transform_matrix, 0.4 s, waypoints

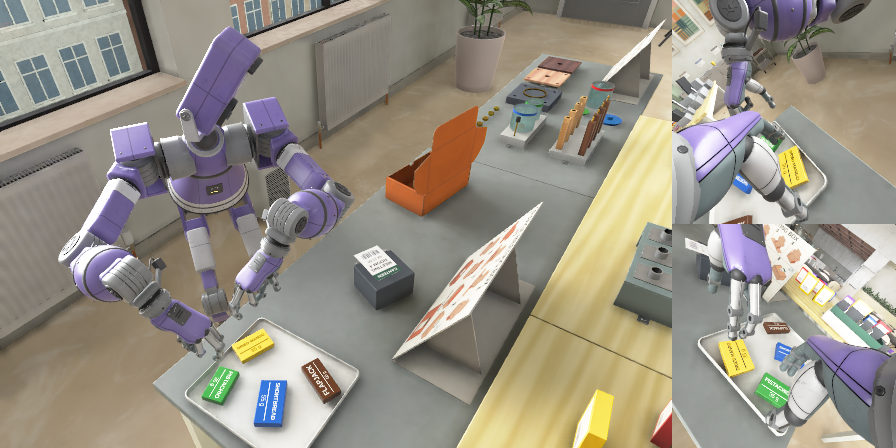R 673 -148 105, -1 0 -100, 65 76 -1, 62, tips 15 9 124, 23 85 126, 6 85 125, -10 40 66. L 599 -3 115, -1 1 -100, -33 94 1, 96, tips 15 9 124, 24 -103 125, 6 -103 125, -10 -40 66. Base. Camera 1363 -93 925, -73 28 -62, 39 92 -3
right matrix: -0.756 0.654 -0.009 0.673 0.654 0.757 0.000 -0.148 0.007 -0.006 -1.000 0.105; gripper: 0.062; thumb: 0.015 0.009 0.124; index: 0.023 0.085 0.126; middle: 0.006 0.085 0.125; ring: -0.010 0.040 0.066
left matrix: -0.944 -0.331 -0.011 0.599 -0.331 0.944 0.010 -0.003 0.007 0.013 -1.000 0.115; gripper: 0.096; thumb: 0.015 0.009 0.124; index: 0.024 -0.103 0.125; middle: 0.006 -0.103 0.125; ring: -0.010 -0.040 0.066
base: 0.000 0.000 0.000

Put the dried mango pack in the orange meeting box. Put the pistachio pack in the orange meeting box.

right matrix: -0.741 0.671 -0.001 0.718 0.671 0.741 0.004 -0.140 0.003 0.003 -1.000 0.075; thumb: 0.015 0.008 0.124; middle: 0.007 0.084 0.125; ring: -0.010 0.040 0.067
left matrix: -0.964 -0.267 0.002 0.641 -0.267 0.964 0.007 -0.046 -0.004 0.006 -1.000 0.075; index: 0.023 -0.103 0.125
